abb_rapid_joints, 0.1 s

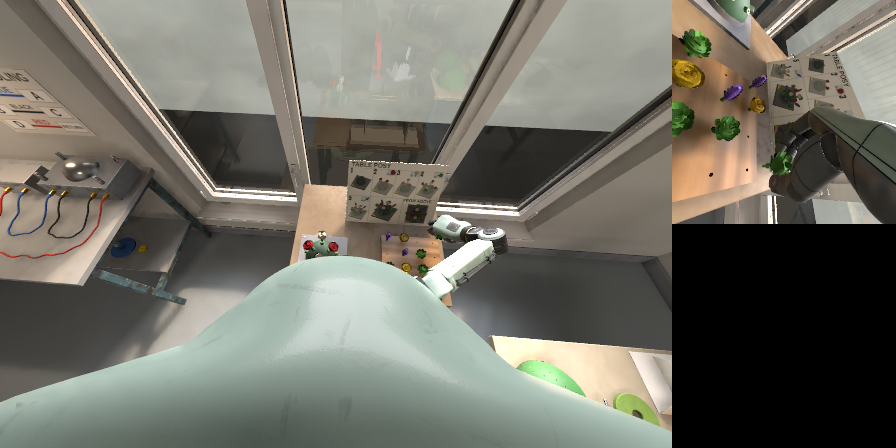R joints 54 29 61 42 -81 -116, 548 -410 98, 30 -24 -92, 64 77 1, 33, tips 19 28 149, 31 79 150, 8 80 150, -14 52 67. Torso joints 764. Base. Camera 96 3 943, 49 3 -87, 6 -100 0
MoveAbsJ [54.1,28.8,60.7,42.3,-81.4,-115.7], vmax, fine, tool0;
g_MoveTo 32.8;
Set_thumb [18.8,27.5,148.6];
Set_index [31.3,78.9,150.1];
Set_middle [8.4,79.9,149.6];
Set_ring [-13.6,51.6,66.9];
Set_torso [764.0];
Set_base [0.0,0.0,0.0];

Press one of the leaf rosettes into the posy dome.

MoveAbsJ [53.6,24.9,69.1,43.3,-84.4,-107.5], vmax, fine, tool0;
g_MoveTo 17.7;
Set_thumb [22.8,53.5,141.6];
Set_index [29.6,66.2,146.2];
Set_middle [8.0,68.9,145.6];
Set_ring [-13.6,51.8,66.8];
